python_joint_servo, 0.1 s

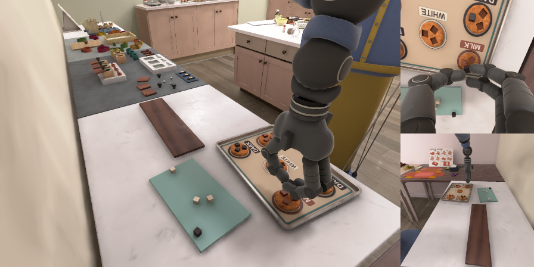R joints 105 10 -115 89 -67 15 95, 802 62 843, 0 0 -100, 30 95 0, 3, tips 0 -15 159, 15 14 161, -15 8 159. Torso joints 619. Camera 1164 145 1219, -60 -55 -58, -66 75 -5
arm.servo_j([1.825, 0.178, -2.015, 1.545, -1.176, 0.254, 1.666])
arm.gripper.move(0.003)
arm.move_thumb(0.000, -0.015, 0.159)
arm.move_index(0.015, 0.014, 0.161)
arm.move_middle(-0.015, 0.008, 0.159)
torso.move(0.619)

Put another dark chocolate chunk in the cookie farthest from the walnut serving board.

arm.servo_j([1.834, 0.155, -2.005, 1.625, -1.163, 0.234, 1.686])
arm.gripper.move(0.000)
arm.move_thumb(0.000, -0.012, 0.157)
arm.move_index(0.015, 0.009, 0.158)
torso.move(0.618)
